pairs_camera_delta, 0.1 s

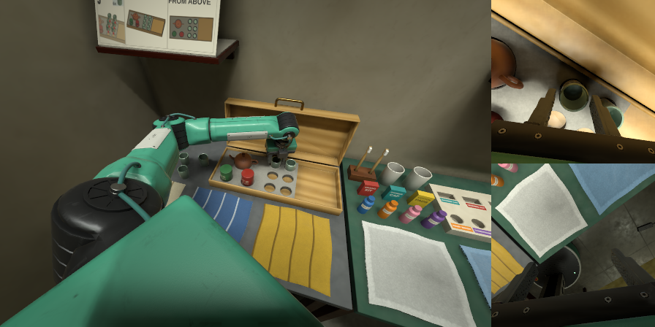R 534 187 268, 0 70 72, 73 49 -47, 110. L 132 -19 804, -2 51 86, 99 -7 7, 51. Base. Head 43 46. Camera 629, 0 -70 -72

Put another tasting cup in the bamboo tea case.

R: position x=+0 y=+0 z=+0 | L: position x=-9 y=-15 z=-25 rotation rx=-1.0 ry=-0.7 rz=-0.7 | base forward=+0 left=+0 turn_left=+0.0
